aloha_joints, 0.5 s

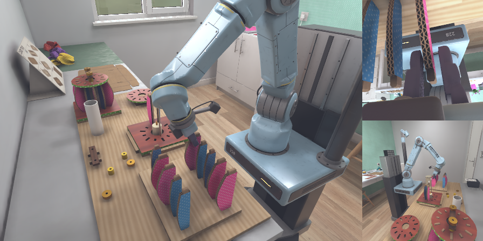R joints -24 23 -26 118 -12 77 -30, 410 25 144, -39 0 -92, 0 -100 0, 18. Torso joints 446. Base. Camera 677 475 540, -38 -76 -53, -89 45 0
[-0.420, 0.409, -0.451, 2.051, -0.203, 1.338, -0.519, 0.25, 0.446, 0.000, 0.000, 0.000]

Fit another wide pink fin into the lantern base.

[-0.410, 0.422, -0.449, 2.058, -0.192, 1.317, -0.523, 0.09, 0.446, 0.000, 0.000, 0.000]
